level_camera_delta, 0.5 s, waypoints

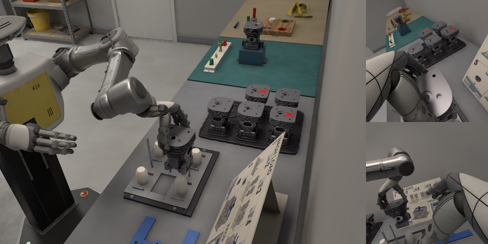R -375 574 733, 77 49 39, 59 -33 -74, 104, tips 9 -10 133, 25 112 135, 7 113 135, -11 113 131. L -59 624 774, 21 97 -10, -44 0 -90, 91, tips 10 3 133, 25 -104 135, 7 -105 135, -11 -105 131. Base. Camera 885, -4 59 80, 100 6 0

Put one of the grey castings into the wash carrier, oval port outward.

R500500500500500500500 L499551500501491501485t499461498i499523501m500511499r500506501 B500500500
